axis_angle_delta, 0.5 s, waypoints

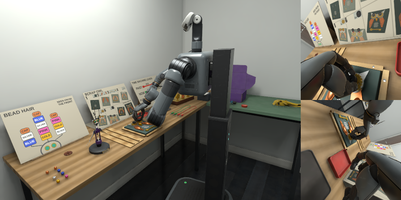R 520 -205 918, 44 1 -90, -8 100 -2, 29, tips 17 15 108, 27 77 109, 6 44 74, -13 40 67. L 452 69 854, 1 -1 -100, -77 -64 0, 16, tips 17 -32 123, 25 -64 124, 6 -64 124, -13 -40 62. Base. Camera -272 1169 1378, 47 -84 -28, -88 -48 -4

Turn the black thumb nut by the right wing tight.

right position: 0.0 0.1 0.1; rotation: -0.93 -0.34 0.11 0.1; gripper: 2.8; thumb: 0.0 0.0 0.0; index: 0.0 0.0 0.0; middle: 0.0 -0.1 -0.1; ring: 0.0 0.0 0.0
left position: 0.1 0.2 0.3; rotation: 0.01 -0.01 -1.00 64.3; gripper: 0.1; thumb: 0.4 -3.0 -1.3; index: -0.1 1.5 -0.5; middle: 0.0 1.5 -0.6; ring: 0.0 -0.1 -0.4
base: 0.0 0.0 0.0
